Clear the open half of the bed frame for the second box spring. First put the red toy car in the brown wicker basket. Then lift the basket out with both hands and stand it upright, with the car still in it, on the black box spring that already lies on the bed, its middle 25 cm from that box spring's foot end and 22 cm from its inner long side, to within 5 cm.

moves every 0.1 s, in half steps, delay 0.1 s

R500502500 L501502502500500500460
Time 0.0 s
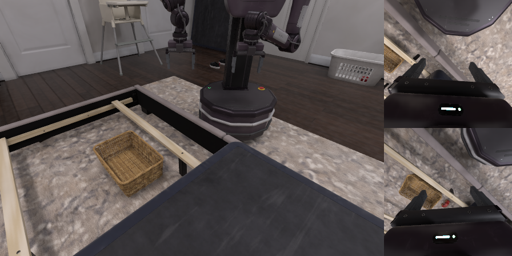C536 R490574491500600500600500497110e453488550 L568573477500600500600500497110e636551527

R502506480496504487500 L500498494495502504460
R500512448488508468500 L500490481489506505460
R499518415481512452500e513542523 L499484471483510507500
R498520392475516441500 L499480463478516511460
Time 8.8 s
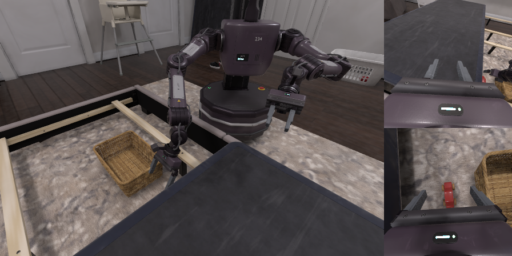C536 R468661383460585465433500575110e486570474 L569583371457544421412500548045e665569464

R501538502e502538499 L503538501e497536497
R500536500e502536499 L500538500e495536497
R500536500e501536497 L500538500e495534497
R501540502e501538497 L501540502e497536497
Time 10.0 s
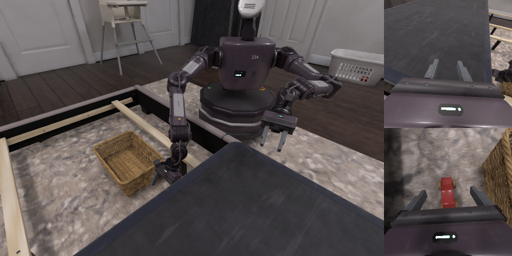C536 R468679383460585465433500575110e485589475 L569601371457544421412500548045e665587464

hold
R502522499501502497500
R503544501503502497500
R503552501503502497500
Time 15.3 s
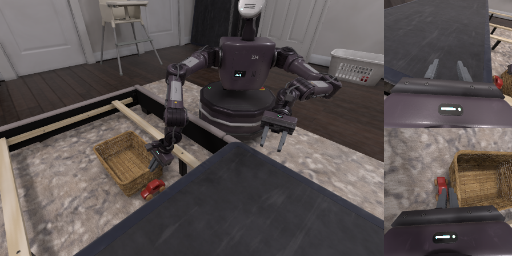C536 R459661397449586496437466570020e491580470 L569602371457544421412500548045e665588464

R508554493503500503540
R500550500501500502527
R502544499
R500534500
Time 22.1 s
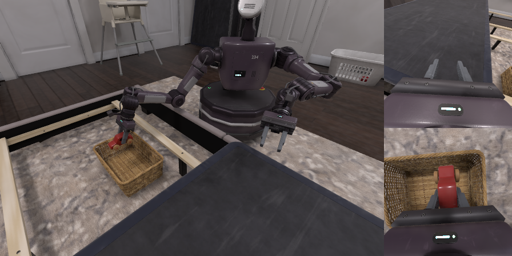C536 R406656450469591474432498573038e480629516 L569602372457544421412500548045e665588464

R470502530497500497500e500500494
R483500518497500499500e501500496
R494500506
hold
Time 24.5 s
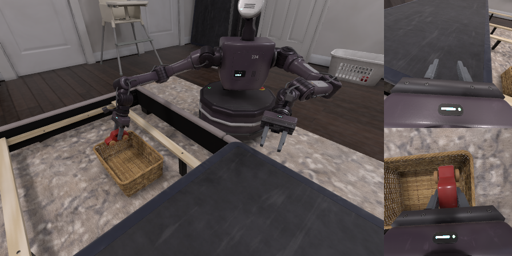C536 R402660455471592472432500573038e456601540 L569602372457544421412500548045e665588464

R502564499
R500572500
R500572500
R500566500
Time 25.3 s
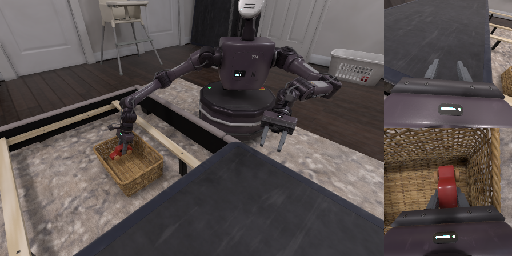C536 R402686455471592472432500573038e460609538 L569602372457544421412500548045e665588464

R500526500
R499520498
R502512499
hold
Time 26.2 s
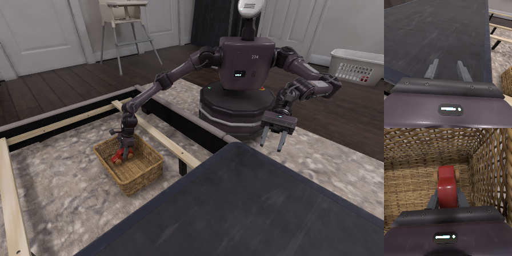C536 R402690455471592472432500573039e461611537 L569602371457544421412500548045e665588464

hold
hold
hold
R500496500
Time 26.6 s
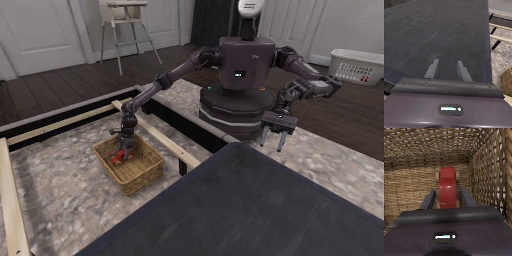C536 R402690455471591472432500573062e461611537 L569602371457544421412500548045e665588464

R502472499498500501500e497494511
R499444498496500501500e493486519
R500420500496500501500e488474521
R499404503494500502500e486470521
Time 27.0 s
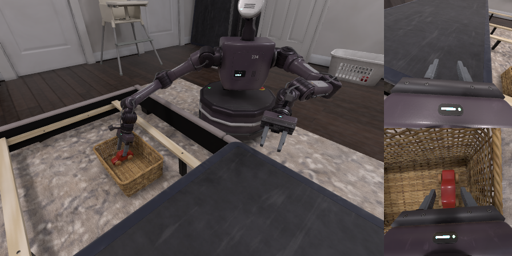C536 R402676454470590470431502573062e459608541 L569602371457544421412500548045e665588464

R490400507492500500500e489472524
R479414519490502501500e494482527
R463444535486502502500
R450478547486500502500
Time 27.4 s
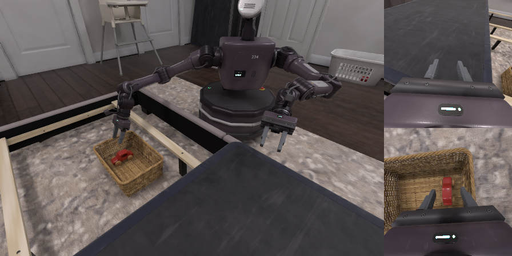C536 R398661459469587463432507573062e459605548 L569602371457544421412500548045e665588464

R450498547486500502500
R458506540488500502500
R471518528492502502500
R484526515
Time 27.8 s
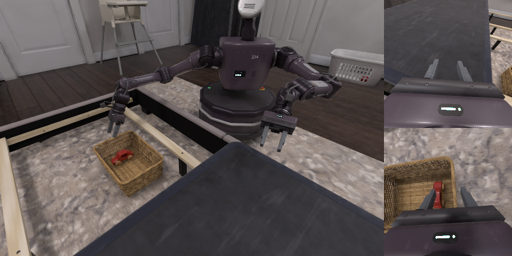C536 R388662467467584456432512572062e461607554 L569602372457544421412500548045e665588464

R495520506498500501500
hold
R500500500
hold
R500502500
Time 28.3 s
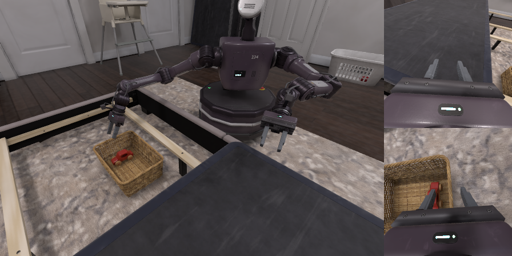C536 R388664468467583455432512572062e461608554 L569602371457544421412500548045e665588464

R500516500
R500534500
R500542500
R502542499
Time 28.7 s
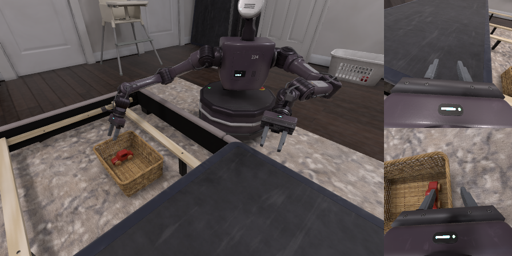C536 R388672468467583455432512572062e462609553 L569602372457544421412500548045e665588464

R502536499
R500530500
R501524502
R501518502
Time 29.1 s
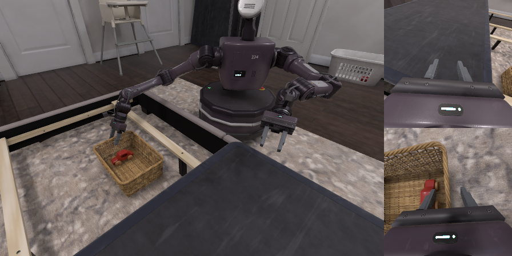C536 R388677468467583455432512572062e463610552 L569602372457544421412500548045e665588464

hold
hold
hold
R500500500
R500500500500500500460
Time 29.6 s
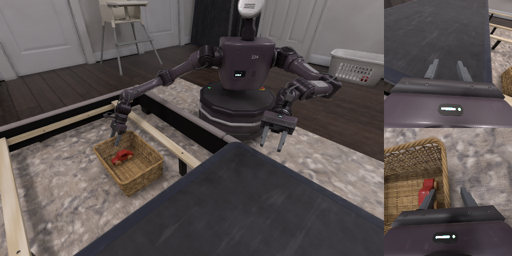C536 R388679468467583455432512572062e463611552 L569602371457544421412500548045e665588464

R500500500500500500460
R500500500500500500460
hold
R499500498500500500460
R499500498500500500460
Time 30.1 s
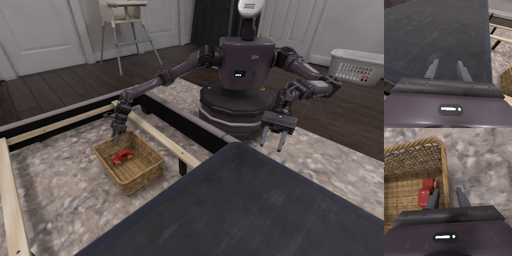C536 R388679468468583455432512572028e463611552 L569602371457544421412500548045e665588464

R500500500500500500472
hold
hold
hold
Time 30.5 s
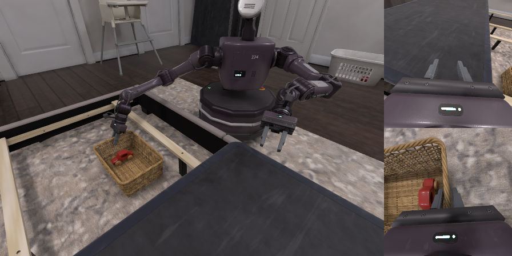C536 R388679468468583455432512572014e462611552 L569602371457544421412500548045e665588464

hold
hold
R503498497498500501500 L499500503
R519498486e507512502 L484502509499504498500
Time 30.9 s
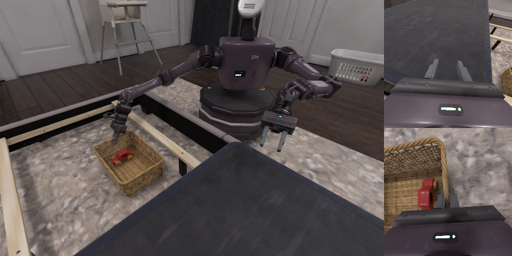C536 R388679468467583456432512572008e463611552 L569602372457544421412500548045e665588464

R539498469 L464504519497506499500
R559498453 L446506527497508497500
R570498443 L435504533496510495500
R577500438497500499500 L430504536496512495500
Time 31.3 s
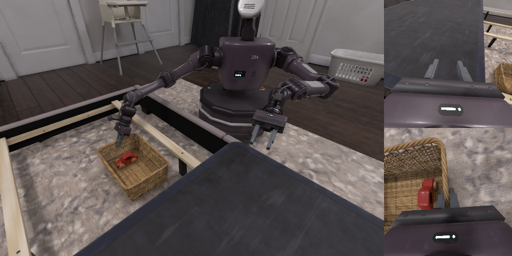C536 R399679459466583456433511573008e465615552 L558602377453543423415503553045e660588462

R581498437 L428506539497514497500
R580498440e512520479 L426504540496512495500
R576498441e513522475 L426506540496512495500
R569500445 L425506540496514495500
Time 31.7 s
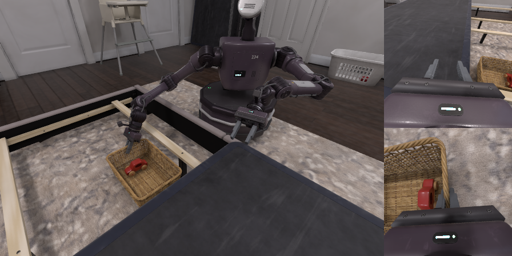C536 R416679446466583456434511574008e468619548 L541604386448544427421508561045e651587460

R562498451 L426506538498514494500
R552498459499500498500 L425504540496512495500
R544498465 L426508540496512495500
R537498472 L426510538497512497500
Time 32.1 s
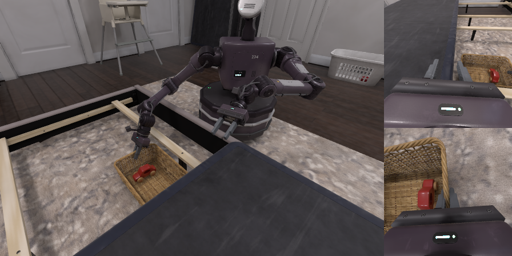C536 R429679435465583457434511575008e469622542 L522605395442545432429513569045e639586459

R530500480 L427516535497512497500
R515500489494498495500 L431530528497512497500
R502500499491498492500 L439544519497510497500
R495500504486500488500 L451554511499506496500
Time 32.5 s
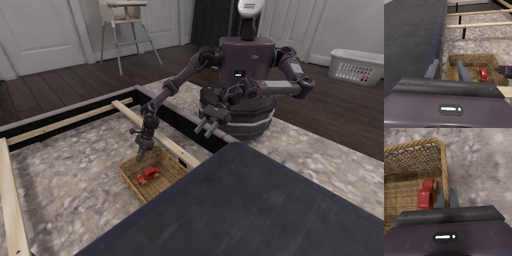C536 R432679434467583455433513573008e470623541 L509612400438545435435516574045e628586460

R494502506483500484500 L463560503499504498500
R494504506481500485500 L475560495
R494506506483498484500 L483558493
R495506506483498484500e512512513 L487550492
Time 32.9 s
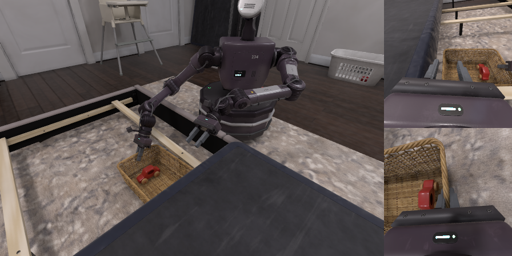C536 R430680435476581446435527571008e471624545 L502625399438545436436517575045e621590462

R497506503483496486500 L489546493
R497506503485494486500 L491538492
R499506503488496487500 L492530494
R500506500488496489500 L496526495
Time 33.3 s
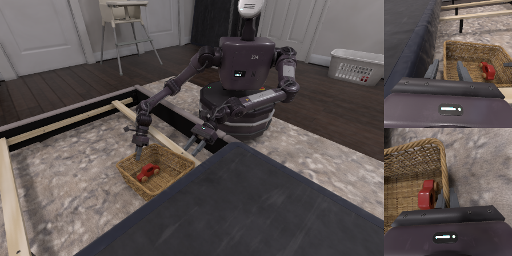C536 R429680436484577439435538566008e473625547 L500633398438545436436517575045e617593463

R500504500489496491500 L497520497
R501504497 L497510499
R503502497494498495500
hold
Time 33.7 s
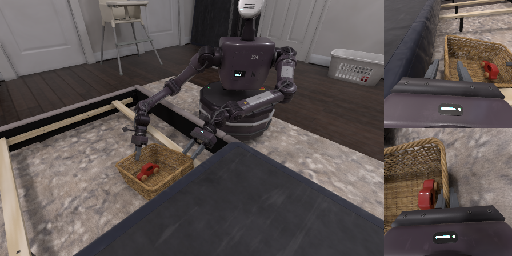C536 R429681436487576437435542564008e473625547 L499636397438545436436517575045e616594464

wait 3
L500500500
hold
L500500500
hold
hold
L497514497
L493530492
L495538491
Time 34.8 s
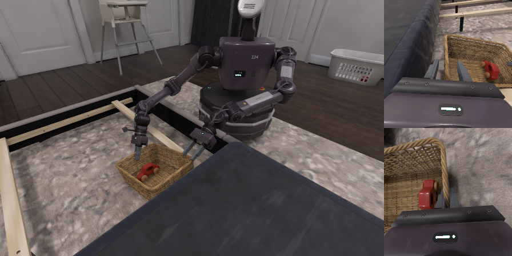C536 R429681436487576437435542564008e473625547 L498639396438545436436517575045e613595465

L500538492
L502532493
L505526494
L505520496
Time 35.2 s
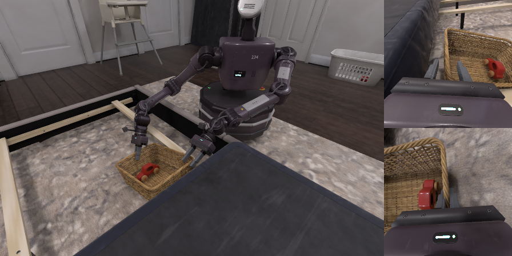C536 R429681436487576437435542564008e473625547 L498646394438545436436517575045e611598467

L504516499
hold
hold
hold
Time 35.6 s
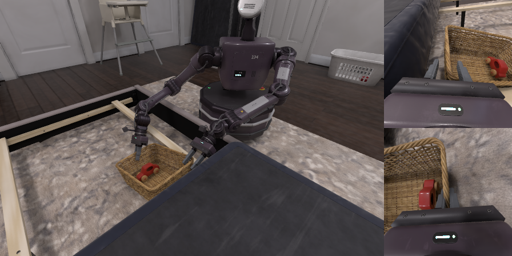C536 R429681436486576437435542564008e473625547 L499648394438545436436517575045e611598468

L500502500500500500460
L500502500500500500460
L501502502498500501460
hold
L502502499500500500500
L503500497500500500464
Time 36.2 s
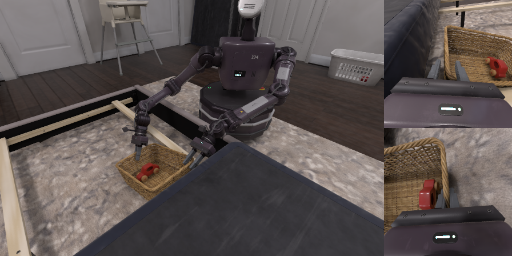C536 R429681436486576437435541564008e473625547 L498648394437545436436517575021e610599468

hold
hold
R497494497496496495500 L498504507502504499500
R490476495497496499500 L498494507505502503500
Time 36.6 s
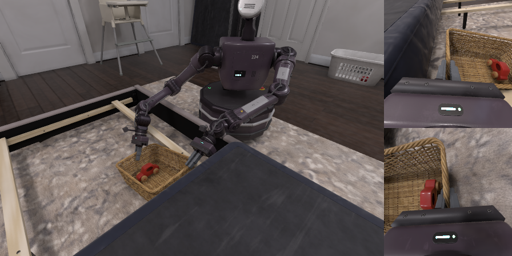C536 R429680436486577438435540564009e472625547 L499647393439545435434517573009e610598468

R482448489501492504500 L495480504506500506500
R473416481504490507500 L493462498507498508500
R470402478505490509500e462458466 L491454499507498510500
R468400478505490511500 L489454499510498512500
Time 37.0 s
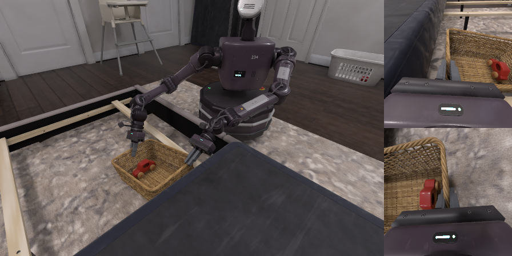C536 R423666433483580442429531563008e465618542 L498640392440544434429508570009e611597467

R470400476505490511500 L489454499510498512500
R471398475505490511500 L490452501510496512500
R475398474505490509500 L492448502510496512500
R482398474505490509500e474440451 L493442504507498510500
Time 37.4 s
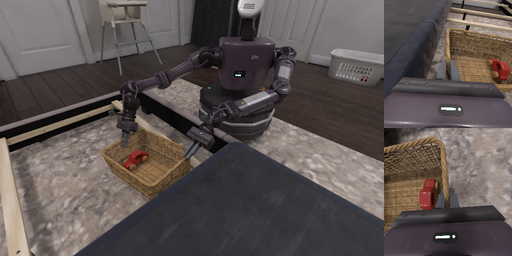C536 R417646429480583447422519560008e457604533 L496630391441544433424497565009e610594466

R486396475502490508500e480440456 L497436505505498509500
R490396476502490506500e483432457 L500430506505498509500
R495396476501492504500e488436455 L504424505504498507500e506482492
R502402479498492501500e497456451 L508422506504498505500
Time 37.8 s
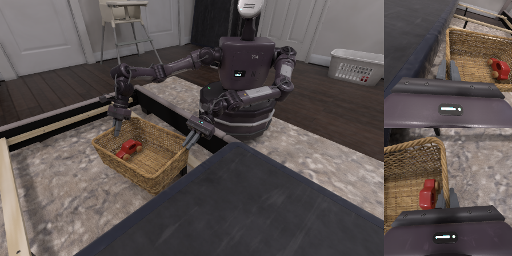C536 R415625423479584450417511555008e454591523 L497615391443544431420489559009e611591465

R508414479497492499500e502462458 L513428507501498504500
R514428479496494499500e498454473 L516438503499500503500
R516440483496496499500e496450487 L515448502498502501500
R516448485497496497500e496448489 L515452502500502500500
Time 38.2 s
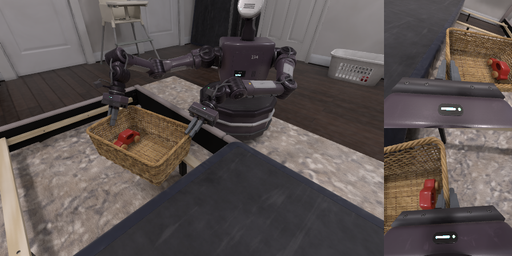C536 R417609419480584449414510551008e453581518 L501601391445543428418488555009e613587463

R522450483497496497500e499450484 L520452498500502500500
R533450473497496497500e504454480 L532456490498502501500e507486496
R546452465497496497500e508454472 L545456482498502501500e526488490
R556458458497496497500e513458467 L555464475498502501500
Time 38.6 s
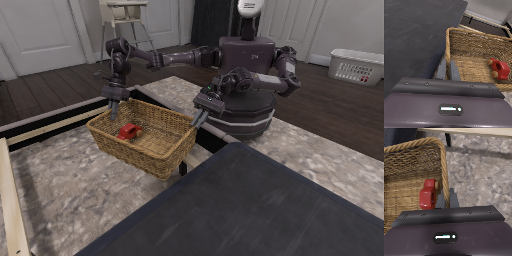C536 R423600414481584449413510548008e454571514 L508592389448544427416488553009e617584462

R570470449497496497500e516470457 L570474464
R580484442e520480456 L580490454500504500500
R584492440497498497500e520476458 L583498449
R585494442e522470462 L581498450500504500500
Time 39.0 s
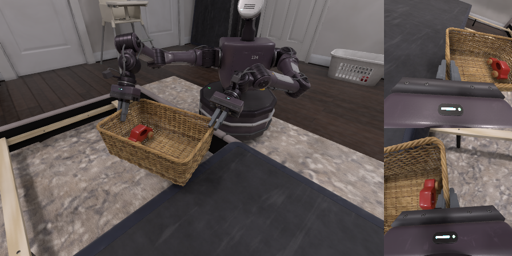C536 R439596402482584448412510546008e457565505 L525588378449544426415488552009e628584459

R585496442e526472456 L581500452
R585498442497498497500e531478451 L581500452498504501500
R583498443e536478447 L581500450498504501500
R583498445e542478445 L581500450
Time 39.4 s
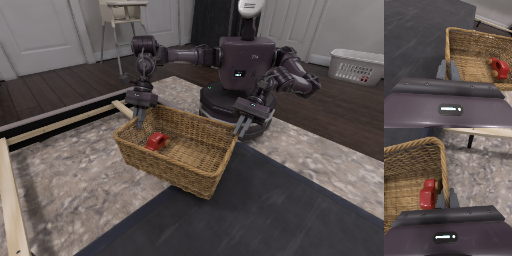C536 R458597389483583448411510545008e464560495 L543588366449544426415488551009e639585459

R583496445e547482442 L581498452498504501500
R583498445499498496500e553486442 L581500452
R583500443e560486444 L581500450500504500500
R583498443 L581502450
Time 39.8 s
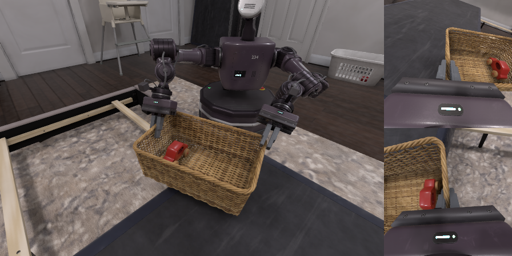C536 R476597376484584448411510544008e475557483 L562588355450544425414488550009e646583459

R583496445 L579502450
R580498448497498497500 L578500453498502501500
R574498450 L572500457
R567500454 L563504461
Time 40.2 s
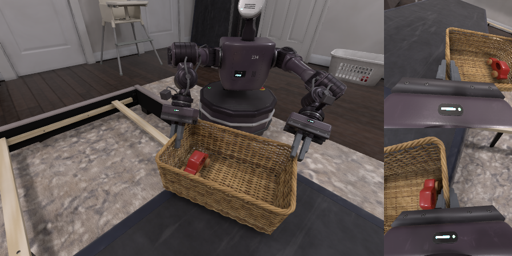C536 R493597364484584448411510544008e492554471 L579589343451543424414488549009e650580459

R561502460 L556506466
R549510470497500497500 L544512474
R537518478 L535520483
R523522487 L520524492
